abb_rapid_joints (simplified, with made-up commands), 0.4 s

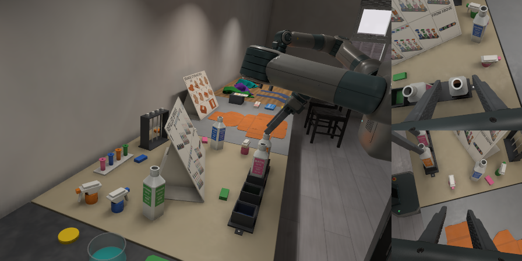R joints 136 69 -126 113 -63 74 150, 527 -360 314, 13 32 -94, 93 -38 0, 47. L joints 98 2 -96 130 -111 99 -52, 454 -62 201, 50 0 -86, 0 -100 0, 72. Torso joints 749. Base. Camera 396 1033 563, 31 -88 -36, -93 -36 9
T_ROB_R: MoveAbsJ [136.3,68.8,-125.9,112.9,-63.0,73.7,150.1], v10, fine, tool0;
T_ROB_R: g_MoveTo 46.6;
T_ROB_L: MoveAbsJ [98.3,2.3,-96.3,130.4,-111.5,98.8,-52.3], v10, fine, tool0;
T_ROB_L: g_MoveTo 71.6;
Set_torso [748.6];
Set_base [0.0,0.0,0.0];

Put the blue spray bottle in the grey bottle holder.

T_ROB_R: MoveAbsJ [136.2,68.7,-125.9,112.7,-63.0,73.6,150.1], v10, fine, tool0;
T_ROB_L: MoveAbsJ [102.1,7.1,-90.3,117.3,-108.8,88.9,-83.2], v300, fine, tool0;
T_ROB_L: g_MoveTo 74.6;
Set_base [-0.1,0.0,0.0];
